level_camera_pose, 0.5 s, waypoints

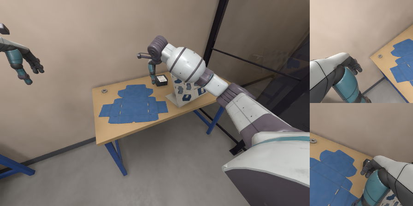R -15 395 707, 1 100 -6, -9 6 99, 89, tips 22 3 153, 30 112 155, 6 113 154. L -550 240 461, 0 100 -2, 33 -2 -94, 89, tips 22 -3 153, 30 -112 155, 6 -113 154. Base. Head -25 42. Camera 664, 0 67 74, 100 0 0
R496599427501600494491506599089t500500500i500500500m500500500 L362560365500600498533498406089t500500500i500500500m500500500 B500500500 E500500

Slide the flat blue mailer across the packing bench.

R501614430501600494491506599063t500513500i500486500m500488500 L376588386500600497525497403063t500488500i500514500m500512500
